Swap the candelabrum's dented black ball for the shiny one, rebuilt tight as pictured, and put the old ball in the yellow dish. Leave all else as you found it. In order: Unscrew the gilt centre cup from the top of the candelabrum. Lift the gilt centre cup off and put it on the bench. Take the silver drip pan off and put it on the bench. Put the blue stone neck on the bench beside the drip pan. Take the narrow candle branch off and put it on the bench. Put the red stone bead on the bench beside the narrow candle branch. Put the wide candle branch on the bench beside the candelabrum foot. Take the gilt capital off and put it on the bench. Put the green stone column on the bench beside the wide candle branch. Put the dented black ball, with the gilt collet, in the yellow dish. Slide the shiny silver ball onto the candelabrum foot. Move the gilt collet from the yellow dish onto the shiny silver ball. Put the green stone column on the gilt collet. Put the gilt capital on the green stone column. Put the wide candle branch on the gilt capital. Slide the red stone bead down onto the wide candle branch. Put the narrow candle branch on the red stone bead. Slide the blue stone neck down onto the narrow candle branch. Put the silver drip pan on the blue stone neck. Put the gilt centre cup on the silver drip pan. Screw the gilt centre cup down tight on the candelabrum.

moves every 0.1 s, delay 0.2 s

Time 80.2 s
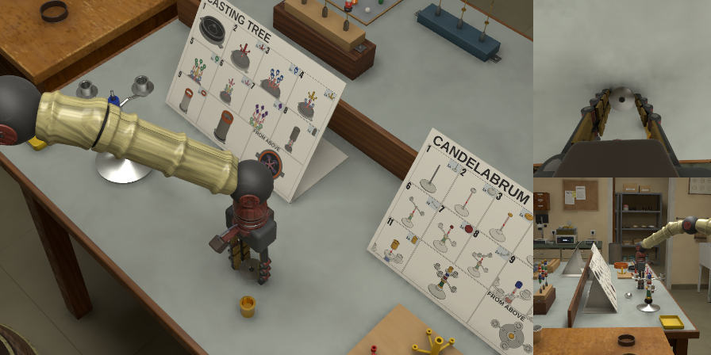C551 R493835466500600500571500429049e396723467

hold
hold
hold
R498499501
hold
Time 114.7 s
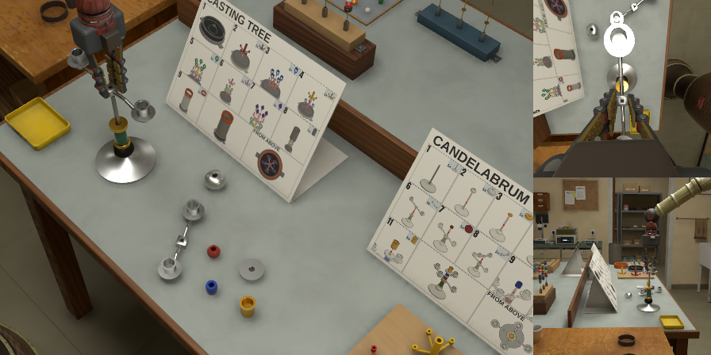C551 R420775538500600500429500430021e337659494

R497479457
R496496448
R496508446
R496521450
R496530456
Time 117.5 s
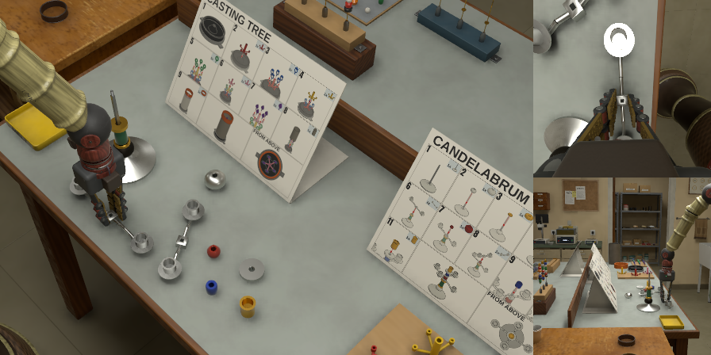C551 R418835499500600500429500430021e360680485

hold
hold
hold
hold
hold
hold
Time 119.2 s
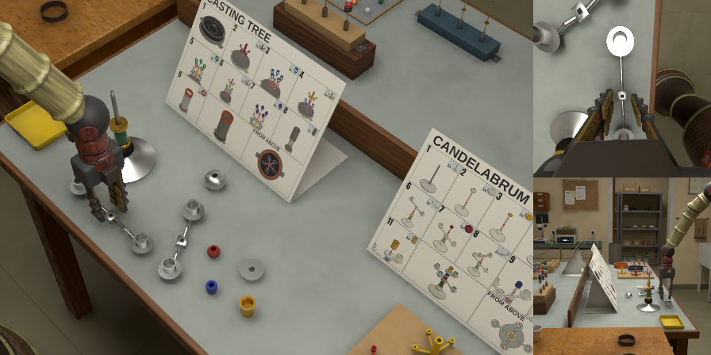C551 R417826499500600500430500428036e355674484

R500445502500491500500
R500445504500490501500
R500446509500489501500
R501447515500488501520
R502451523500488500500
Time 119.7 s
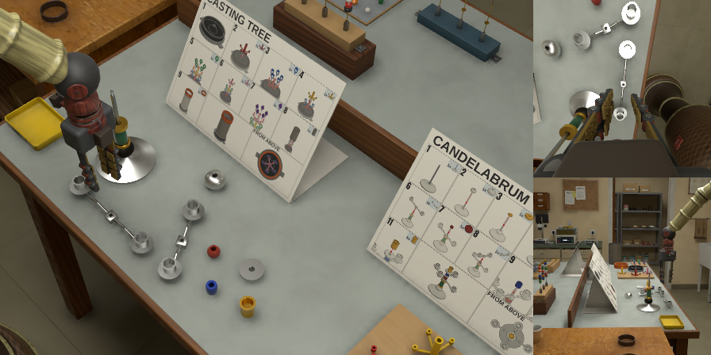C551 R417799501500600500443500418036e341662482

R502455531500487500500
R502463539500487501500
R503469545500487501500
R503479548500489500500
R503486547500490500500
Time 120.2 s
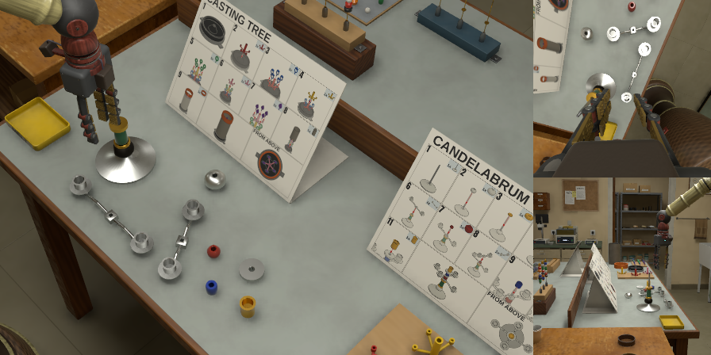C551 R419778518500600500463500407055e334657486

R501492541501491500500
R501495533501493500500
R501497522501496500500
R500499513501498500500
R500498506501499500500
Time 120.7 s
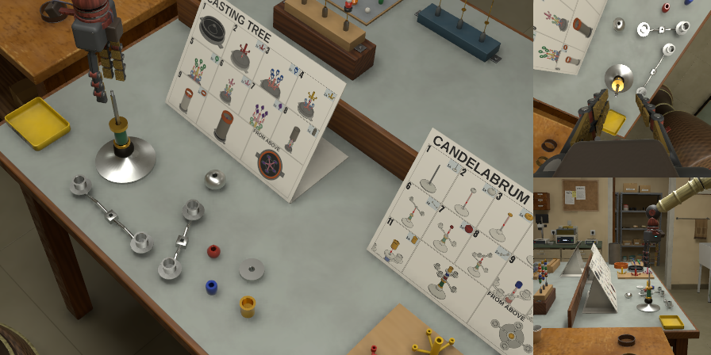C551 R420775537500600499476499403055e337659494

hold
hold
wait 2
R500499498
hold
R500499498
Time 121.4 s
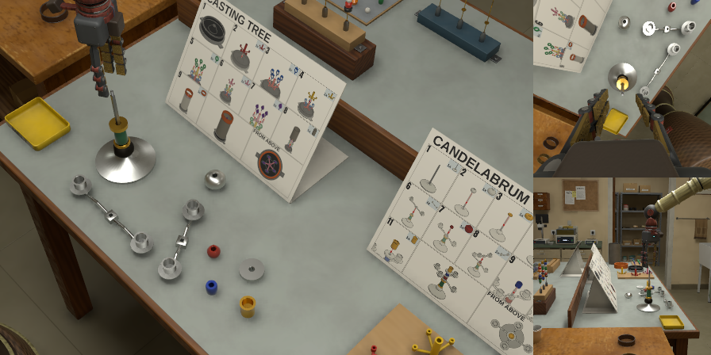C551 R420775539500600500477500403055e338659494

hold
hold
hold
R499505499
R499513499
R499527499
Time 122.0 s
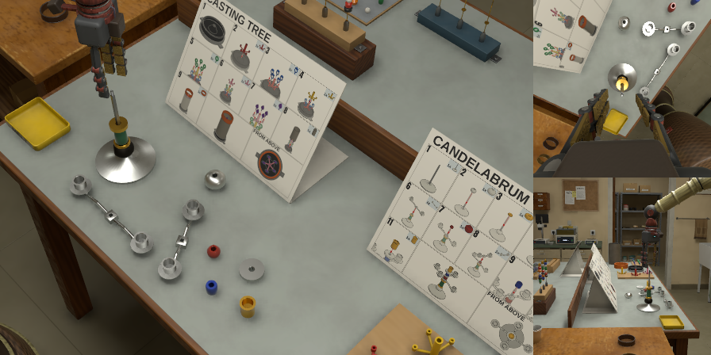C551 R421775539500600500477500403055e338660494

R500538499
R499547498
R499548498
R499541498
R499532499500500499469
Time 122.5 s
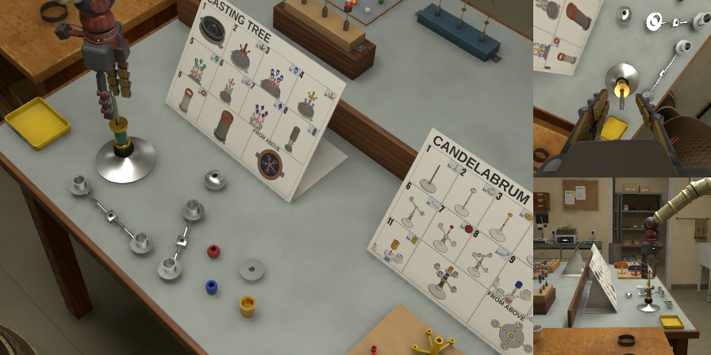C551 R421796538499600499477499403055e345667498

R499520499
R498512499
R499504499
R499501499
hold
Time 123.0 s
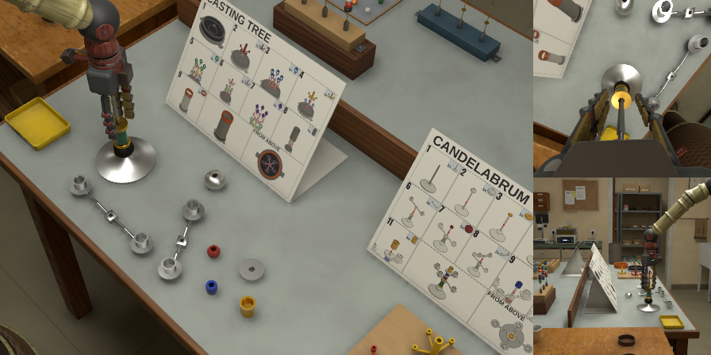C551 R420807538500600499477499403047e349671500

hold
hold
hold
R499492499
R499484499
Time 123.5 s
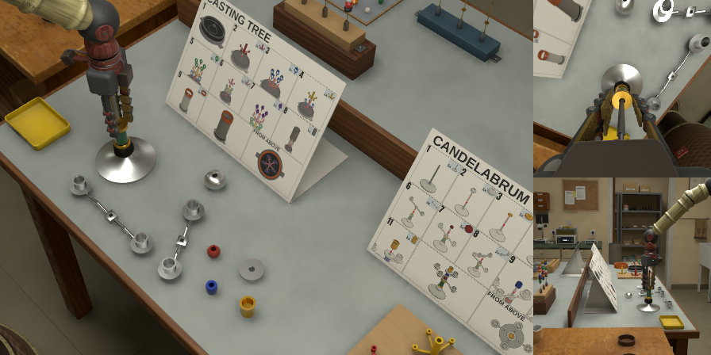C551 R421807539500600500477500403038e349671500

R499473499
R499466499
R500462499
R500461499
R500461499
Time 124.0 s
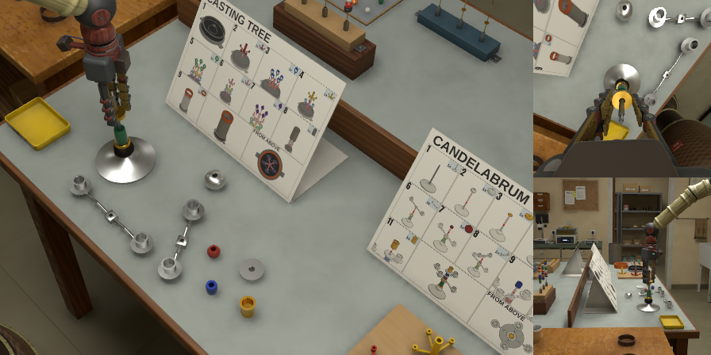C551 R421794539500600499477500403037e344665498

R500460499
R501458498
R504456496
R515459489500498501500
R528467480500496501500
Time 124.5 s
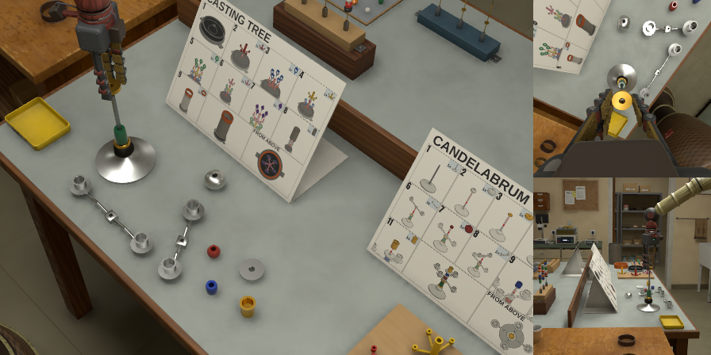C551 R421773538501600500477500403037e337659494

R540481473500494500500
R546492469500494500500
R547499467500494500500
R548499467500494499500
R546499467500493498500
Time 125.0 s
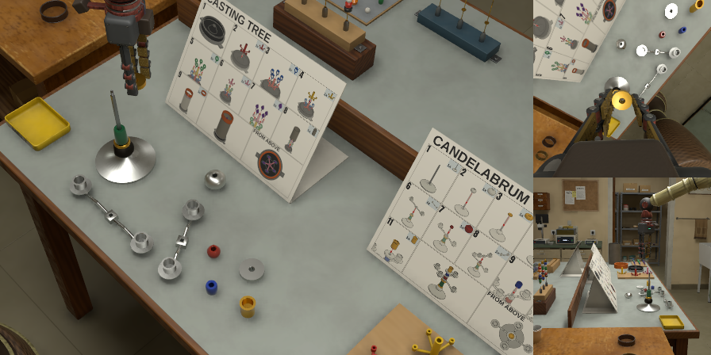C551 R441765525498600500486500401037e348663490

R545500467500493498500
R545505468499493499500
R545511469499493499500
R542520472500492499500
R538528474500491498500
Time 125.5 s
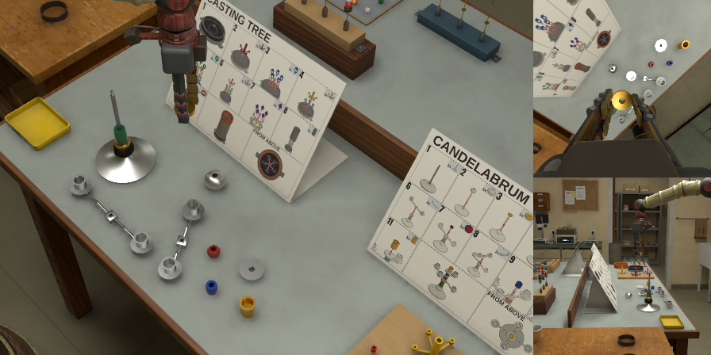C551 R466767509498600500499500400037e367675486

R531537478500491498500
R525543482500491498500
R517548487499492498500
R510552492499492499500
R504554497500493499500
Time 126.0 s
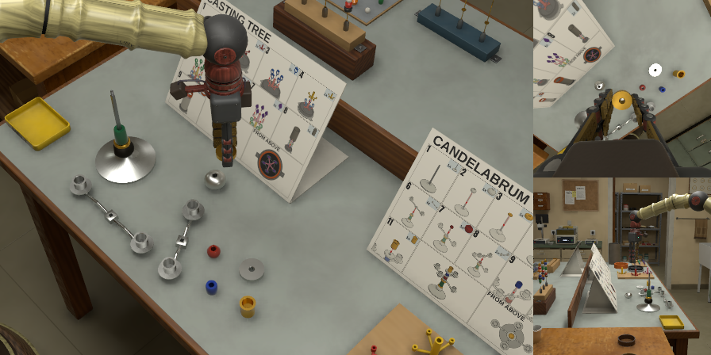C551 R482787498499600500514500401037e381692482

R501556499500493499500
R498556500500494499500
R497555501500494499500
R497551501500494499500
R498545501500495499500
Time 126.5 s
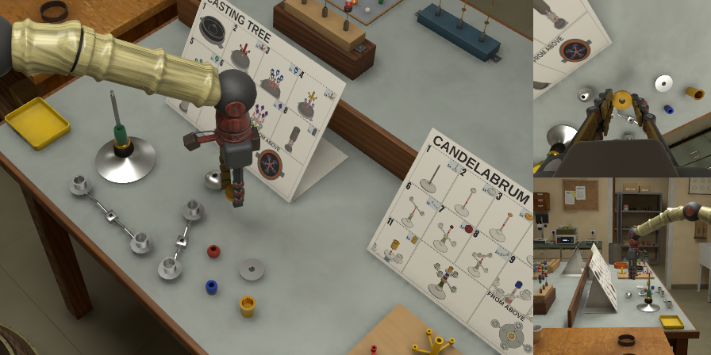C551 R484816496499600500526500403037e388706482

R498534501500496499500
R497525501
R498515501500499499500
R498509501
R498504500
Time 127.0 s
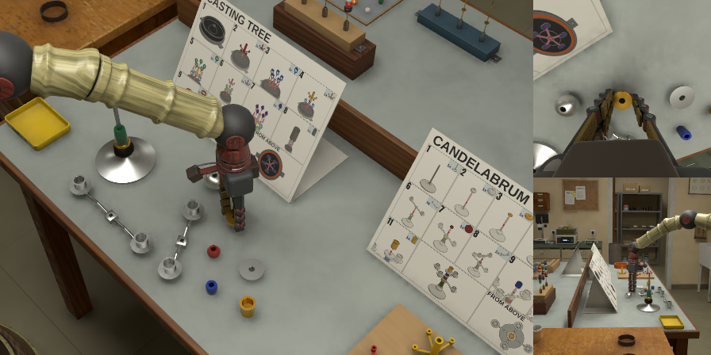C551 R484834497499600500532500405037e392715483

R498501500
hold
hold
R498501500500500500516
hold
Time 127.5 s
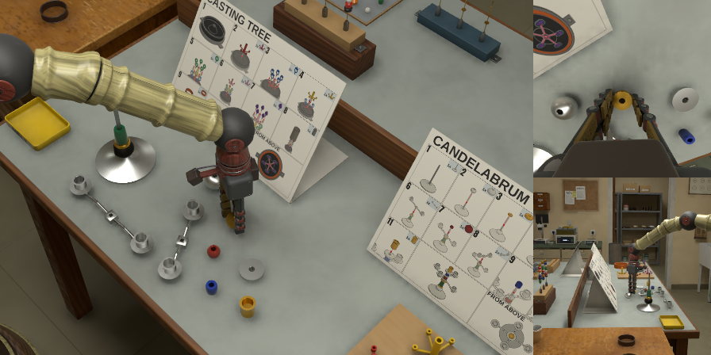C551 R484835497500600500532500405037e392716483

hold
hold
hold
hold
hold
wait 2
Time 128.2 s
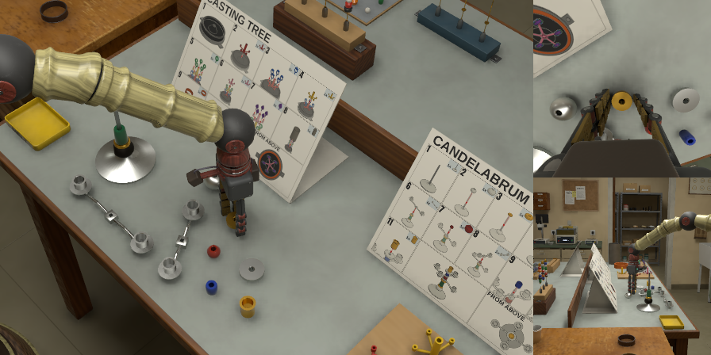C551 R484835497500600500532500405053e392716483

hold
R498492500
R498483500
R499466500500498499500
R499454500500497500500
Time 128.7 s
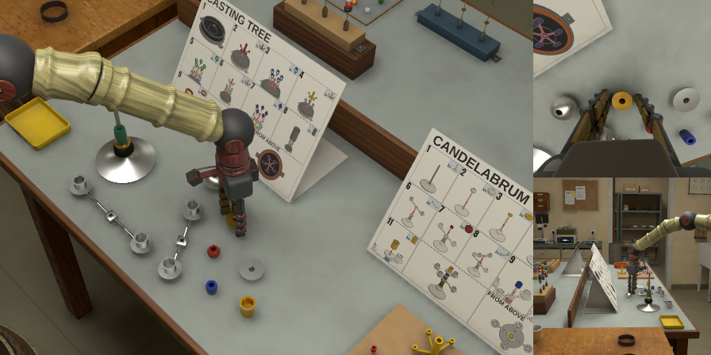C551 R484834497499600500532500405054e392714483

R499443501500495500500
R498441501500493500500
R496439502500492500500
R492440505500492501500
R486442510500491501500
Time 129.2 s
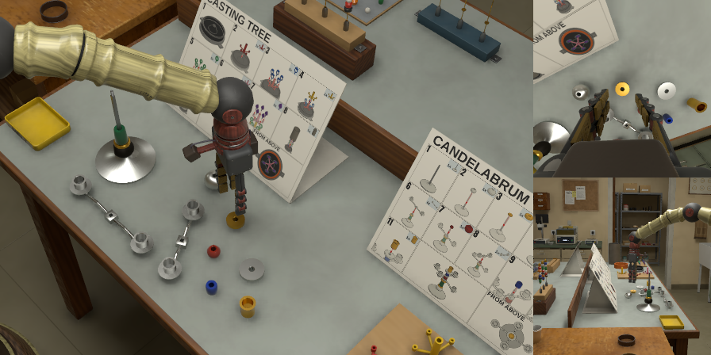C551 R483809497501600500540500408054e385700482

R479445514500490500490
R471451519500490500500
R463458524500490501500
R456469528500490501500
R453478531500490501500
